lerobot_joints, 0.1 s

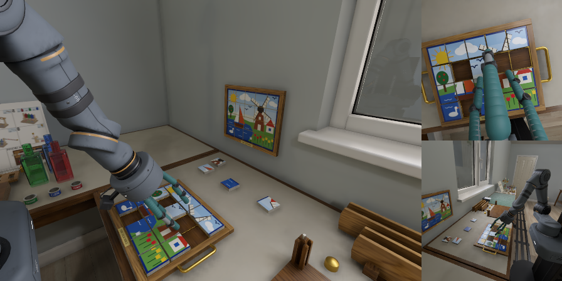R joints 85 -118 22 133 -92 20 86, 442 -17 46, 49 -3 -87, 38 -89 24, 70. Torso joints 629. Base. Camera 218 -410 431, 63 68 -37, 73 -68 -1
{"j1.pos": 84.8, "j2.pos": -118.2, "j3.pos": 21.7, "j4.pos": 133.5, "j5.pos": -92.2, "j6.pos": 19.6, "j7.pos": 85.8, "grip.pos": 55, "t1.pos": 629.3, "forward.pos": 0.0, "left.pos": 0.0, "turn_left.pos": 0.0}

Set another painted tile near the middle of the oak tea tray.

{"j1.pos": 84.3, "j2.pos": -117.3, "j3.pos": 21.9, "j4.pos": 133.0, "j5.pos": -91.9, "j6.pos": 19.5, "j7.pos": 85.3, "grip.pos": 55, "t1.pos": 629.3, "forward.pos": 0.0, "left.pos": 0.1, "turn_left.pos": 0.0}
